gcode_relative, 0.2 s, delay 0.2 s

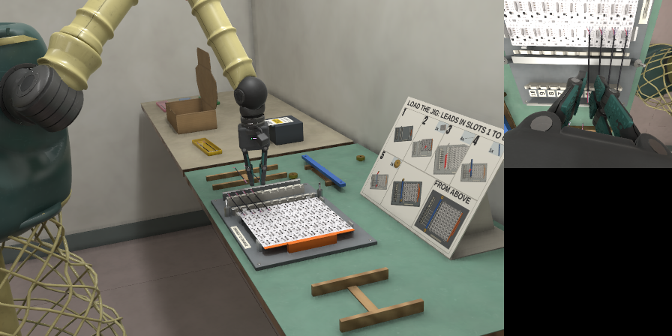R 482 -494 93, 1 0 -100, -69 72 0, 16. Base. Camera -598 -1501 642, 68 65 -33, 67 -74 -7

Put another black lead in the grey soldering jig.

G91 G1 X15.9 Y24.5 Z3.6 A0.3 B0.0 C-19.2 S25.4
